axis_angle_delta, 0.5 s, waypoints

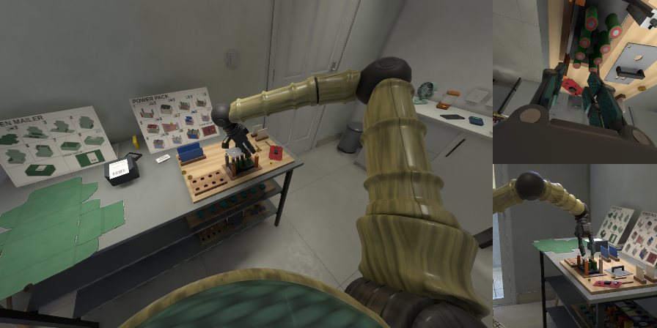R 737 -208 136, 11 -47 -88, 98 19 2, 40. Camera 131 -23 618, 71 -21 -67, -28 -96 0

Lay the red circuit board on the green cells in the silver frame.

position: 2.7 -7.7 1.2; rotation: 0.67 -0.22 -0.71 19.5; gripper: 4.0
